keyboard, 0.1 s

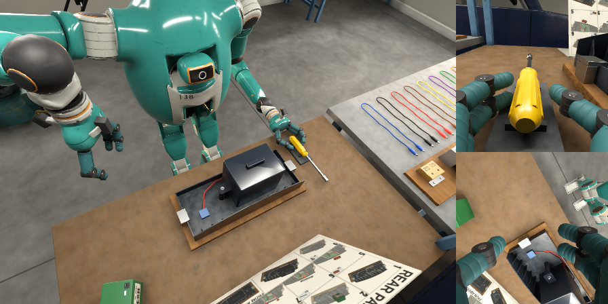R -235 434 260, 0 100 0, 4 0 100, 55, tips 0 -37 146, 12 35 147, -12 35 147. L 311 711 521, 46 0 -89, -89 1 -46, 36, tips 0 27 145, 12 -27 146, -12 -27 146. Base. Camera 742, 5 83 55, 100 -6 0

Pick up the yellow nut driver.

L> d1 s1 z6
